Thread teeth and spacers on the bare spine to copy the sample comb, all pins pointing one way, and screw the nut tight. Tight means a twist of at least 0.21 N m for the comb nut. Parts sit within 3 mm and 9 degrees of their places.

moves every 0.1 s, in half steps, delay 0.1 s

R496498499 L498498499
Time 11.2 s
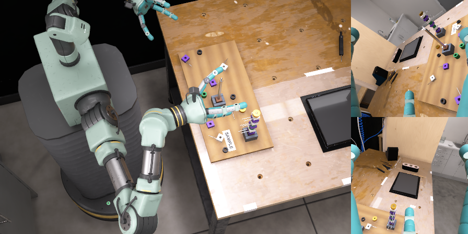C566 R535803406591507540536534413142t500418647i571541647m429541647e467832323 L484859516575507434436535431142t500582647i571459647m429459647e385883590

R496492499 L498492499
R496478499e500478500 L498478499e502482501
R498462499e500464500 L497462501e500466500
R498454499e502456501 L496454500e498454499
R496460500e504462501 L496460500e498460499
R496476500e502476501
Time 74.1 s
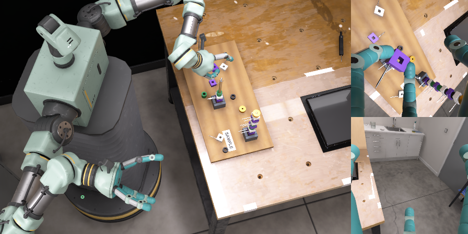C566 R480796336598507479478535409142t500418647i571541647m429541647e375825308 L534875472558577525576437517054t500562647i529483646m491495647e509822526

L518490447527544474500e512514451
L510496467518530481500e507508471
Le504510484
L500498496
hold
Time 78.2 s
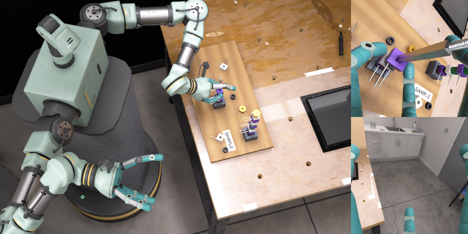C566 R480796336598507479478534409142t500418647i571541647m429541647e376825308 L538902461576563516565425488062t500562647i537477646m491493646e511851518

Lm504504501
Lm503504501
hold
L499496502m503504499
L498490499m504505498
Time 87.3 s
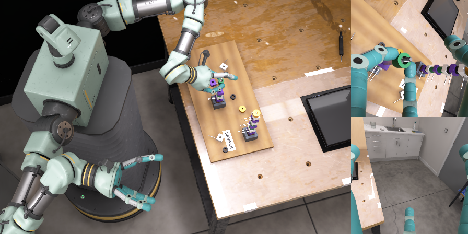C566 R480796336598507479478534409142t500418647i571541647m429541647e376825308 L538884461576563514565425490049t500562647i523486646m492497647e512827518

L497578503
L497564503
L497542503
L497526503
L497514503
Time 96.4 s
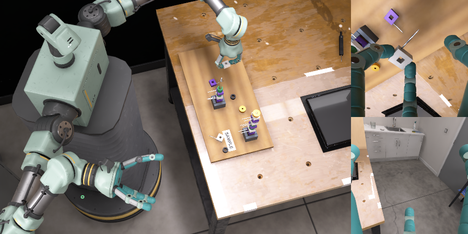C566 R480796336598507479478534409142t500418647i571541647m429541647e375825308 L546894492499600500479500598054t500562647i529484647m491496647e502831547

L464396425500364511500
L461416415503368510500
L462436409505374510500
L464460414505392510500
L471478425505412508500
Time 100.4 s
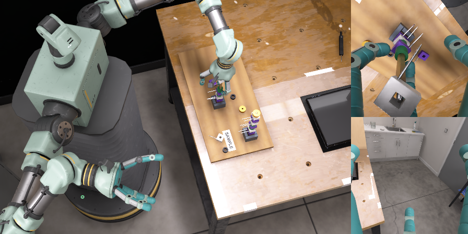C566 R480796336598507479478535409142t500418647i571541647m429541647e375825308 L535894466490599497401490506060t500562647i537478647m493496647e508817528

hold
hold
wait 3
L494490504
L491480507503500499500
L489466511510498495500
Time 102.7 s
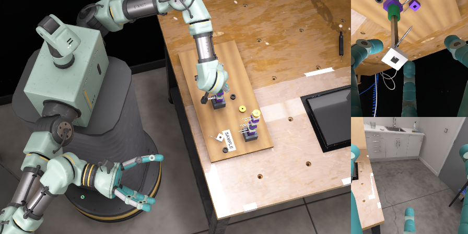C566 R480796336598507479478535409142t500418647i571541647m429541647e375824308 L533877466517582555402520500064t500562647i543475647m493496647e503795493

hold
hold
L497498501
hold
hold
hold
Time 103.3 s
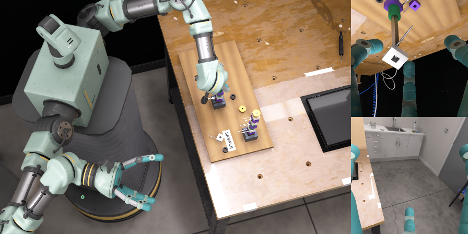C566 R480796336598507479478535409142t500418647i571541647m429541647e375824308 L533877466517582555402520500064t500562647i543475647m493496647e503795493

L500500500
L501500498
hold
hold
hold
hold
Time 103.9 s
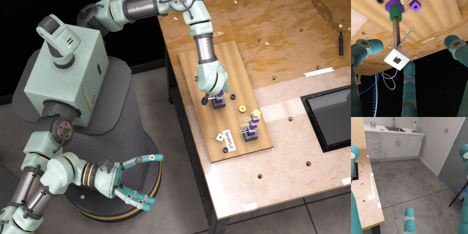C566 R480796336598507479478534409142t500418647i571541647m429541647e375824308 L533877466517582555402520500064t500562647i543475647m493496647e503796493

Li491505500
Li488507500
hold
Li493504500
hold
Li496502499m501500499
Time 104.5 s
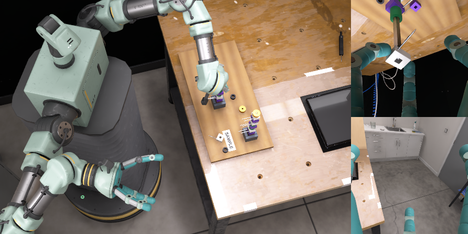C566 R480796336598507479478535409142t500418647i571541647m429541647e375824308 L533877466517582555402520500056t500562647i533481647m493496647e503796493

Li495502499
Li494503498m502500498
Lm503500498
Li494502498m504500498
Li495502499m505500499
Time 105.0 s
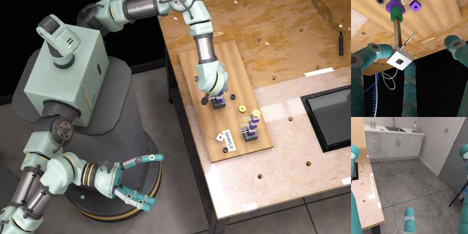C566 R480796336598507479478535409142t500418647i571541647m429541647e375824308 L533877466517582555402520500055t500562647i531483646m492496646e503796493

hold
hold
L499498502492502504500
L501496503484504509500
L502496505473508515500
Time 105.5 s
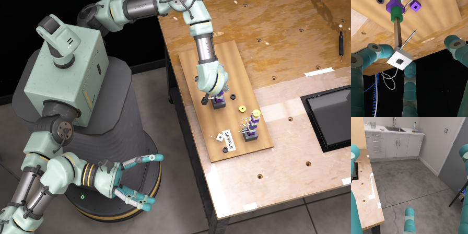C566 R480796336598507479478535409142t500418647i571541647m429541647e375824308 L533877466517582555402520500054t500562647i531482646m493497647e503796493

L505496508465510519500
L505498510460512521500
L504498512457512522500
L504500512457512522500
L504500512460512521500
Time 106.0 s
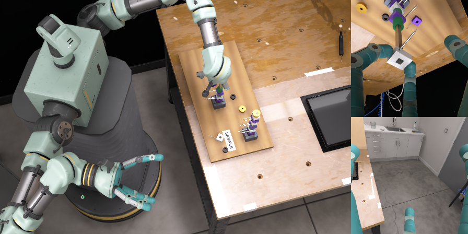C566 R480796336598507479478534409142t500418647i571541647m429541647e375824308 L534877466509594534400508503054t500562647i531482646m493497647e505799508

L505502510465510519500
L503502510471508515500
hold
L499500504490502505500
hold
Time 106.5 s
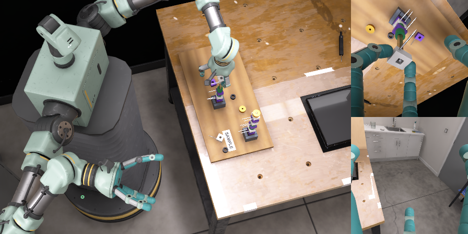C566 R480796336598507479478534409142t500418647i571541647m429541647e375825308 L535878467499599512400497509054t500562647i531482646m493497647e506806522

hold
hold
hold
L499504504499502502500
L499510504500504504500
L499514504
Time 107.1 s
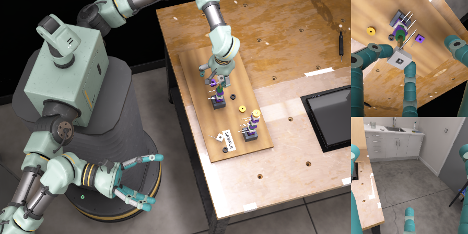C566 R480796336598507479478535409142t500418647i571541647m429541647e375825308 L535878466498599511401497509054t500562647i531482646m493497647e506807523

L499518504
L499520504
L499526504
L499538504
L499552502
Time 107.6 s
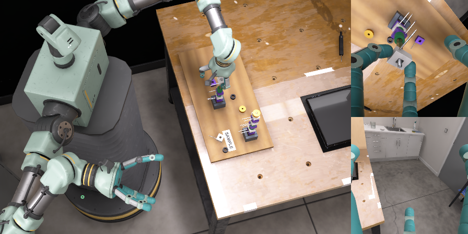C566 R480796336598507479478534409142t500418647i571541647m429541647e375825308 L535882467496599511401495511054t500562647i531482646m493497647e507810523

L497558501
L497556501e513548499
L497546503e511540500
L497532503
L499518504
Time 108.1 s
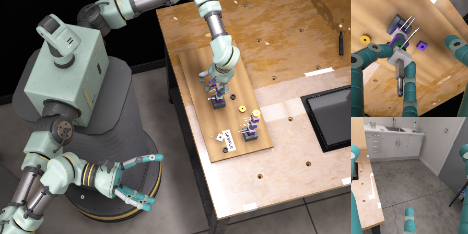C566 R480796336598507479478534409142t500418647i571541647m429541647e375825308 L535893467496599511401494511054t500562647i531482646m493497647e509817523

hold
hold
hold
Li508495500m501499500
Li513492500m501498500
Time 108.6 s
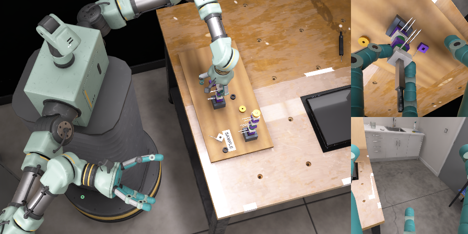C566 R480796336598507479478535409142t500418647i571541647m429541647e376825308 L535895467496599511401495511054t500562647i531482646m493497647e509819523

Li513492500m501497500
Li507496500m501497500
Li499501500m501497499
Li495503500m501499499
Li495503500m500501499
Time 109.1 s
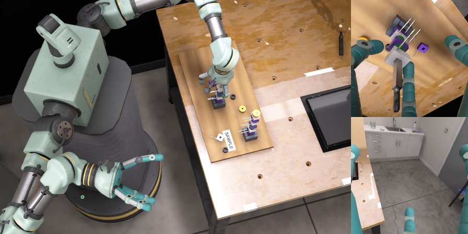C566 R480796336598507479478534409142t500418647i571541647m429541647e376825308 L535895467496599511401495511063t500562647i542476646m493494646e509819523

Lm500503500
Lm500504500
Li499501500
Lm501500500
hold
Lm500498500
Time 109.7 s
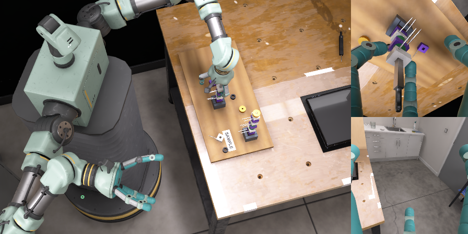C566 R480796336598507479478535409142t500418647i571541647m429541647e376825308 L535895467496599511401495511059t500562647i537478647m493497646e509819523

hold
L499496504
L500488506
L504480508497496501500
L518474504489478500500
L533474497479454499500
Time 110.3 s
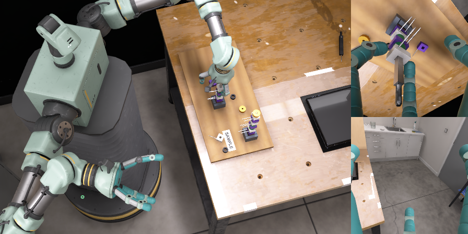C566 R480796336598507479478535409142t500418647i571541647m429541647e376825308 L535894467496599510401494510059t500562647i537478647m493496646e509818523

L552482486468426501500
L566492478458404503500
L571512475452394510500
L567532480448394514500
L555556497446400518500
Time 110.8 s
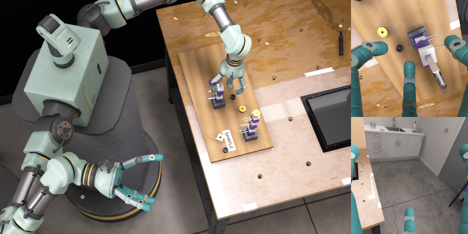C566 R480796336598507479478534409142t500418647i571541647m429541647e376825308 L546892463495599484409488460059t500562647i537479647m493496646e508820528

L541574515445408522500
L524590533444418524500
L509598544443428526500
L495600547444440524500
L483598545447448523500
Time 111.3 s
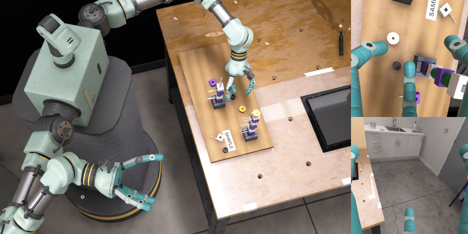C566 R480796336598507479478534409142t500418647i571541647m429541647e376825308 L553907465500585448449455427059t500562647i537479647m493496646e505836541

L475586538452460518500
L474570531463470514500
L480544520476482508500
hold
hold
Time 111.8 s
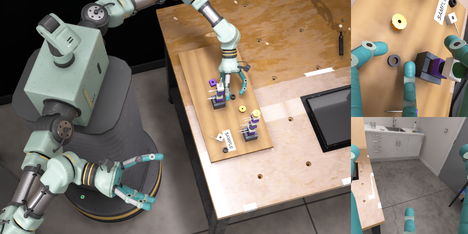C566 R480795336598507479478534409142t500418647i571541647m429541647e376825308 L549922470506568427471431433059t500562647i537479647m493496646e495854554

hold
L498498499498500499500
hold
hold
hold
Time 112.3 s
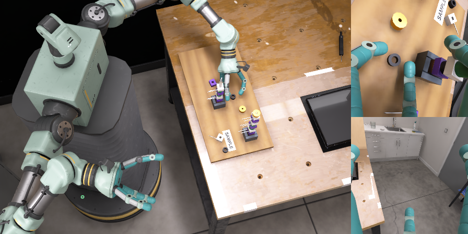C566 R480796336598507479478534409142t500418647i571541647m429541647e376825308 L549922470506567426472430434059t500562647i537479647m493496646e494856555

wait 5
L496506499
L496516499
L496524499
L497524501
L497520501
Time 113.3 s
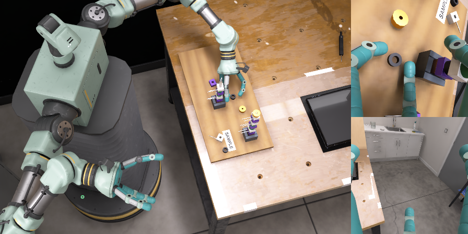C566 R480796336598507479478534409142t500418647i571541647m429541647e376825308 L549925470506567426472430434059t500562647i537479647m493496646e494858554

L497514501
hold
hold
hold
Li491505500
Li489506501
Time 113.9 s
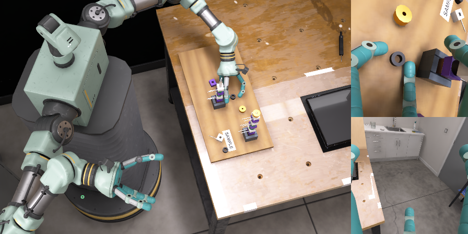C566 R480796336598507479478534409142t500418647i571541647m429541647e376825308 L549928470506567426472430434059t500562647i537479646m493496646e494859554

hold
hold
Li497501500
hold
hold
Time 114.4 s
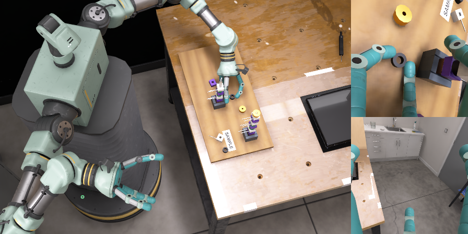C566 R480796336598507479478534409142t500418647i571541647m429541647e376825308 L549928470506567426472430434051t500562647i527485647m493496646e494860554

hold
hold
L499490502
L499482502501502498500
L509472505508512484500
L521464508516528468500
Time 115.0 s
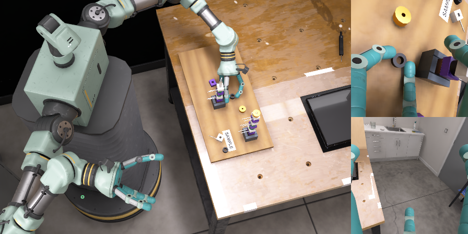C566 R480796336598507479478534409142t500418647i571541647m429541647e376825308 L549926470506567426471430434051t500562647i526484647m493496646e494859554

L534452513529548445500e520456486
L544440514538566429500e524448481
L547430518546580417500e524440481
L546424519552592413500e522436481
L540420519558598413500e524438477
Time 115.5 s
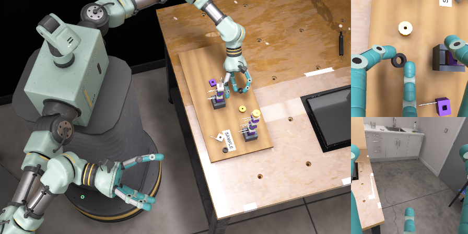C566 R480796336598507479478534409142t500418647i571541647m429541647e376825308 L556917473511578439426465443051t500562647i526484647m493496646e497851552

L533416519561602418500
L526414516563606423500
L520414514565608428500
L513414511570610434500
L506414507573612442500
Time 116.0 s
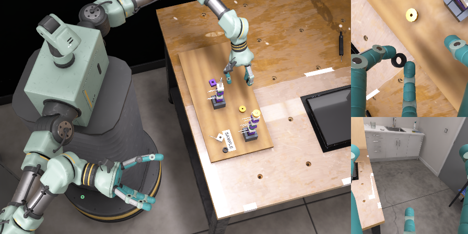C566 R480796336598507479478534409142t500418647i571541647m429541647e375825308 L563902477522590463404527507051t500562647i526484647m493496646e500840549

L497416501577612448500
L491418495579614455500
L483422489581614460500e517438455
L476426485585612468500
L467432479589612474500
